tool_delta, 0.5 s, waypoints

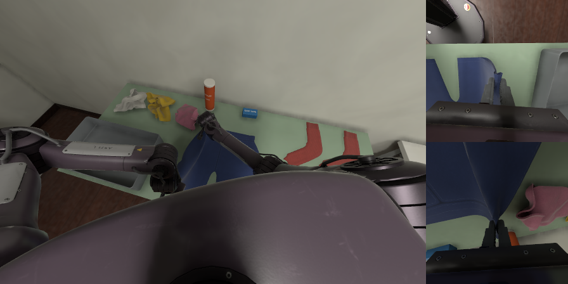R -28 720 501, 0 87 49, -95 -15 27, 5. L -172 628 107, -16 99 5, -92 -17 35, 10. Base. Head -15 62. Camera 806, 1 89 47, 100 -1 0

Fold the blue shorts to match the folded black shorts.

R499495499499500500495 L499495498499500500496 B449396539 E501500
